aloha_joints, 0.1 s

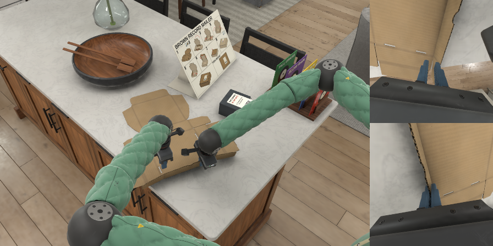R joints 90 17 -106 100 70 -77 10, 760 95 952, 27 -6 -96, 94 -19 28, 2. L joints 106 43 -121 99 98 -68 -50, 811 248 1009, 0 0 -100, -98 20 0, 16. Torso joints 760. Base. Camera 141 614 2049, 56 -39 -73, -58 -82 0
[1.849, 0.747, -2.118, 1.732, 1.710, -1.186, -0.871, 0.14, 1.568, 0.296, -1.851, 1.745, 1.214, -1.337, 0.167, 0.02, 0.760, 0.000, 0.000, 0.000]

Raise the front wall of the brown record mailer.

[1.881, 0.841, -2.147, 1.849, 1.669, -1.186, -0.845, 0.00, 1.571, 0.304, -1.853, 1.815, 1.202, -1.355, 0.228, 0.00, 0.759, 0.000, 0.000, 0.000]
